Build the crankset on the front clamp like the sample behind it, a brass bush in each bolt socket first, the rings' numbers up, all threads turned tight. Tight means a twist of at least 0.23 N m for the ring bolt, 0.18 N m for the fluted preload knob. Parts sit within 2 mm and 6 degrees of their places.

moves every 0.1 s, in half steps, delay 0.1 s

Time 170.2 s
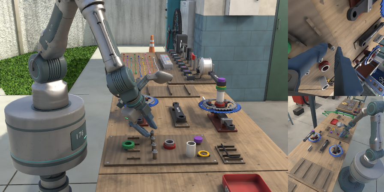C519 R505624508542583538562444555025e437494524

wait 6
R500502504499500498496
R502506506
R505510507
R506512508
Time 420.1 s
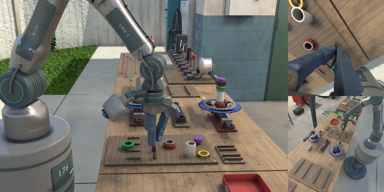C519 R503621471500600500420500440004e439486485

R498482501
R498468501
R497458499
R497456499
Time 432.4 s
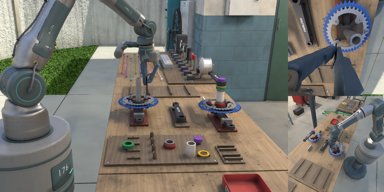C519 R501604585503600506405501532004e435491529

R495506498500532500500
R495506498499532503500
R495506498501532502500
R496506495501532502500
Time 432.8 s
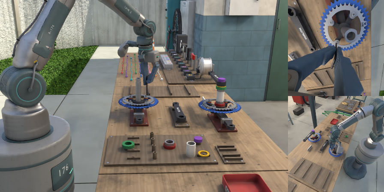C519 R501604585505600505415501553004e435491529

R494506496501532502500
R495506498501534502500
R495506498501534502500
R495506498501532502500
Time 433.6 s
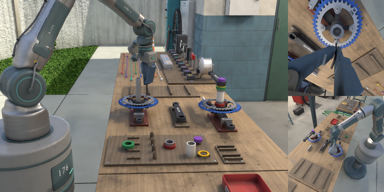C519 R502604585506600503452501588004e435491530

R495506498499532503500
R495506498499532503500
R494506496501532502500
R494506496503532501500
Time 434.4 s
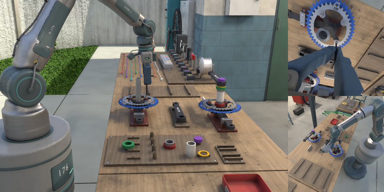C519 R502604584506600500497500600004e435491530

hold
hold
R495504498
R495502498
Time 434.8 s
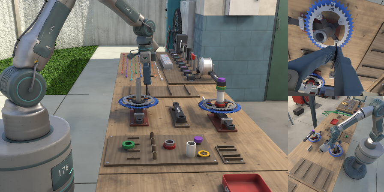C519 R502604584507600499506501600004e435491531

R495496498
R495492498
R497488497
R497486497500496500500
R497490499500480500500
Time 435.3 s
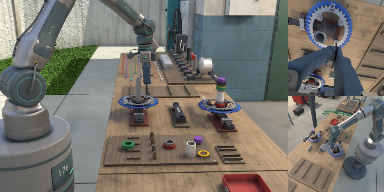C519 R501603584506600499506501600004e434491530

R497494499500458500500
R496498500500430500500
R496498500500408500500
R493498499500398500500
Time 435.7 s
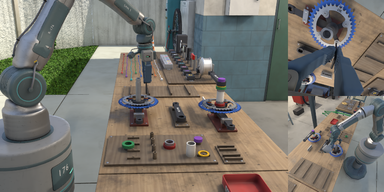C519 R501602584506600500484501599004e434490529

R493496499500394500500
R493496499500394500500
R493496499500394500500
R495498498498392501500
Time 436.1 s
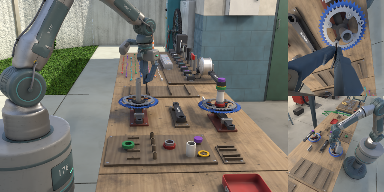C519 R500602584504600505415500553004e434490528

R494498496498392501500
R494498496498394501500
R492496497500394500500
R492496497499392498500
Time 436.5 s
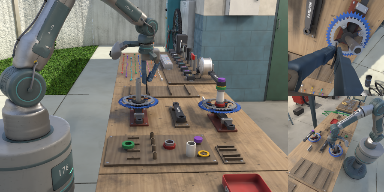C519 R500602584499600506401500487004e435490528

R494498496499392498500
R494498496499392498500
R494498496500394500500
R496496495500396500500
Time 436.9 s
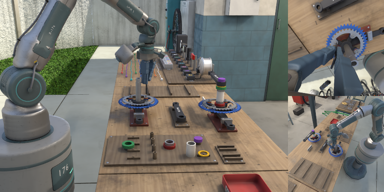C519 R499602583495600503440500420004e436491529

R496496495499398498500
R496496495499410498500
R496498495499428498500
R497498497500450500500
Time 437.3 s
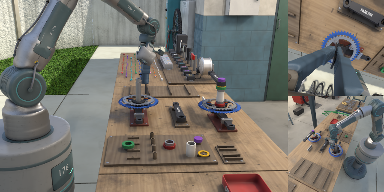C519 R498602583494600499518500402004e437492530

R497498497500466500500
hold
R497496499502494499500
hold
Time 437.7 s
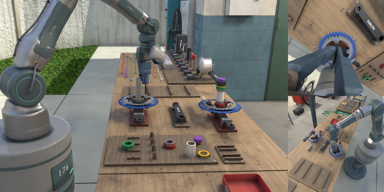C519 R498602582494600497544500410004e437492530

hold
hold
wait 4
R500502500498504501500
R503506501498510501500
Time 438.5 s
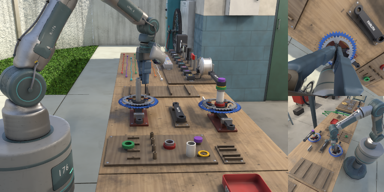C519 R498602582495600498545500411004e436492530

R503508501500512500500
R500504500501512497500
R497502499499512498500
R497502499500512500500
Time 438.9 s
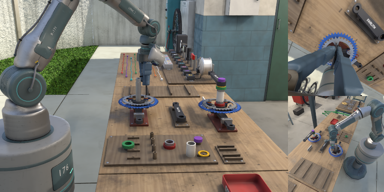C519 R499604583494600498537500407004e438493531

R498504501500518500500
R500504500500524500500
R500504500500528500500
R498504501502528499500
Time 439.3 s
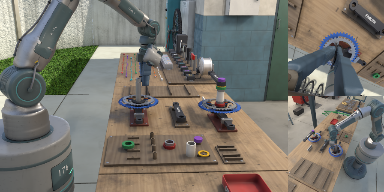C519 R499604583494600498525500403004e438493531

R498504501501528497500
R498504501499528498500
R498504501500528500500
R497504499502528499500
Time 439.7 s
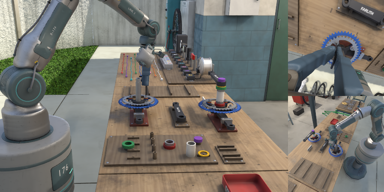C519 R499604583494600499507500400004e438493531

R497500499502528499500
R499500498499528498500
R499500498500528500500
R499500498500528500500
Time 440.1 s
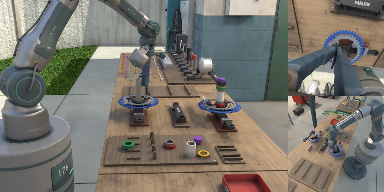C519 R498605584494600501487500401004e438493531

R499500498500524500500
R497498499500496500500
hold
hold
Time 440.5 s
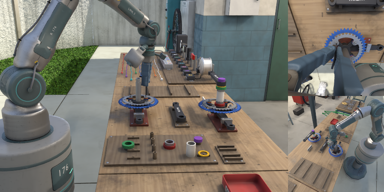C519 R499605584494600502475500403004e438493530

hold
hold
R499496498502498499500
R499494498501494497500
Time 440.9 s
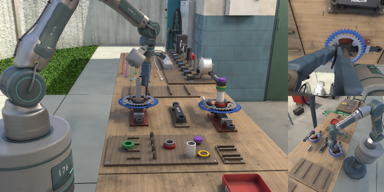C519 R499605584494600501477500403004e438493531

R499490498499494498500
R499484498499494498500
R499478498
R498476496
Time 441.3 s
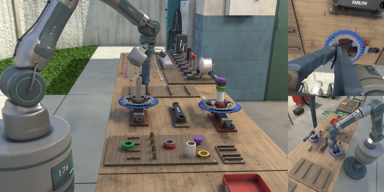C519 R499603584494600501482500402004e437492530

R509482485500502500500
R521494472
R523502447500504500500
R516504428500506500500
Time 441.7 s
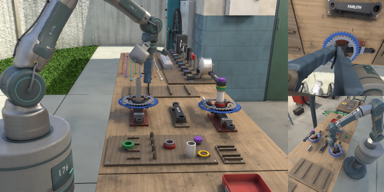C519 R502601580494600501481500402004e437491528

R493502431
R473500446499504498500
R467500468
R475500482
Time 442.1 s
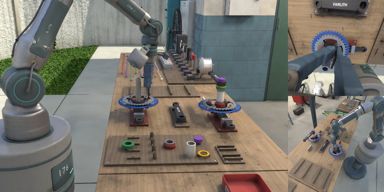C519 R501602568495600502477501403004e435488522

R488500492
hold
hold
hold
hold
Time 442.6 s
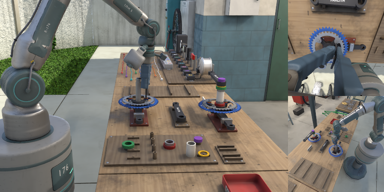C519 R498602566495600501477500403004e433487521

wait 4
R503500497501506502500
R507502497501510502500
R506504498500512500500
R500504500500512500500
R496504500500512500500
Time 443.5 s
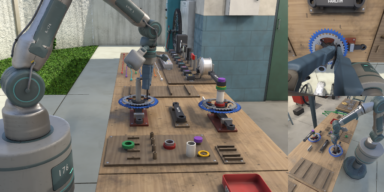C519 R499603565494600502471500404004e435487521

R497504499500512500500
R497504499500520500500
R498504501502528499500
R500504500501532497500
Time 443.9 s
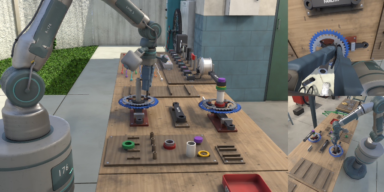C519 R499604565494600502461500408004e435488521

R500498500499532498500
R500498500500532500500
R499498498500532500500
R497498497500492500500
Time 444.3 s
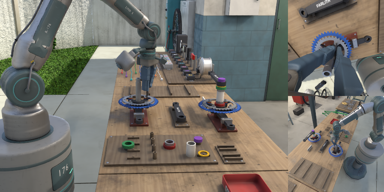C519 R499605566495600504442501419004e435487521

hold
hold
hold
hold
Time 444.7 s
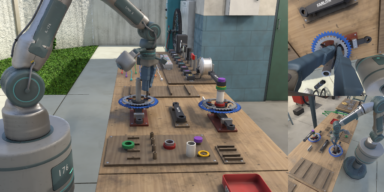C519 R499605566495600504446501416004e435487521

R499496498497492499500
R499494498497482499500
R499490498497484499500
R499484498499488498500
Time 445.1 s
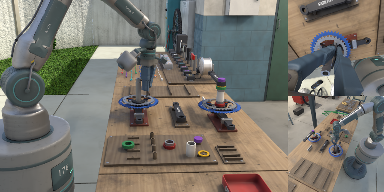C519 R499605566494600503451500413004e435488521

R499478498
R494474496500500500500
R487482490500516500500
R477494481500534500500
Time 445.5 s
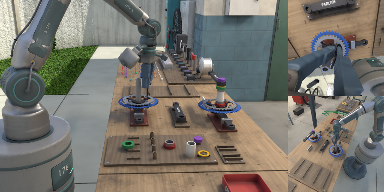C519 R499602566495600502456500410004e433487520

R461500473500560500500
R451500475500580500500
R446500490502588499500
R447502509500586500500
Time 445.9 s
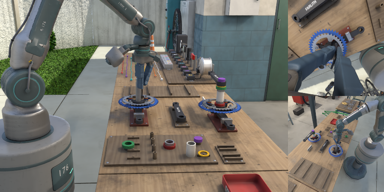C519 R492601561497600504424500436004e427483516

R455502523501576502500
R466502527501560502500
R477500523503542501500
R485498517502526499500
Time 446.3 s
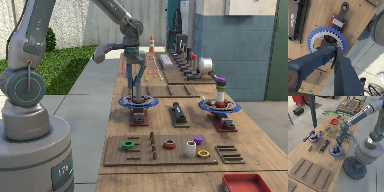C519 R483602565499600504401500485004e422481516

R492496508500512500500
hold
hold
R497498499502500499500
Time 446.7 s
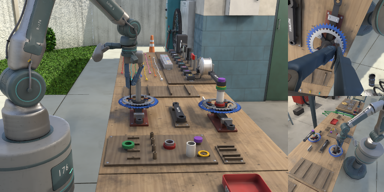C519 R482602567500600505400500497004e421481516

hold
hold
hold
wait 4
R499500492500506500500
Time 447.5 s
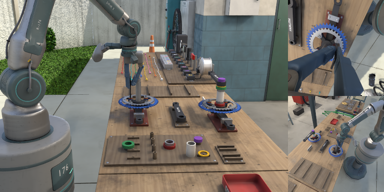C519 R482602568500600505400500497004e421481516

R499504487500510500500
R498506490500512500500
R498506494500512500500
R497504499500512500500
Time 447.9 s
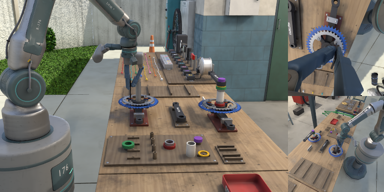C519 R482603566500600505400500502004e421481516

R497504499500512500500
R497504499500520500500
R499506498500528500500
R499506498500532500500
